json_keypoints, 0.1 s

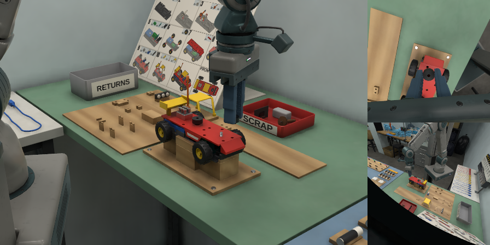R 91 -444 130, 0 1 -100, -81 59 0, 20. Base. Camera -752 -260 476, 92 -10 -39, -11 -99 -1
{"arm": {"points": [90.6, -444.4, 249.8, 106.8, -455.6, 129.7, 74.3, -431.8, 129.9]}, "base": [0.0, 0.0, 0.000]}

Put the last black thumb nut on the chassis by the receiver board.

{"arm": {"points": [102.1, -432.4, 252.7, 111.1, -435.4, 132.7, 92.5, -427.8, 132.7]}, "base": [0.0, -0.1, 0.000]}
